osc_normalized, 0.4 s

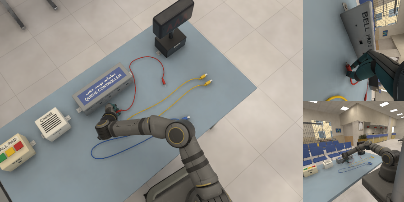R 600 100 13, -3 -50 -87, 100 -7 0, 1, tips 13 29 104, 13 49 106, 5 37 54. Base. Camera 190 163 1183, 30 -18 -94, -52 -85 0

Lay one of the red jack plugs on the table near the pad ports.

[-0.005, 0.006, -0.005, 0.000, 0.000, 0.000, 1.00, 0.003, 0.019, -0.007, 0.000, -0.015, -0.004, 0.000, 0.001, 0.006, 0.000, 0.000, 0.000]
